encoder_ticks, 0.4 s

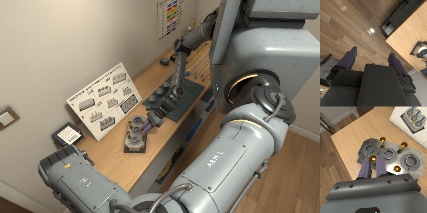R joints 33 42 -102 108 27 -41 -129, 379 -59 94, 63 39 -67, 52 -85 0, 18. L joints 106 54 -127 98 -65 6 132, 481 374 270, 0 0 -100, 0 -100 0, 94. Torso joints 768. Base. Camera 249 529 951, 5 -67 -74, -100 -7 0
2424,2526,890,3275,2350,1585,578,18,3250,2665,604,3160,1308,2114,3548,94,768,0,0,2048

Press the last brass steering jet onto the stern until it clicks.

2423,2519,892,3262,2347,1591,582,0,3250,2666,604,3160,1308,2115,3547,94,768,0,0,2048
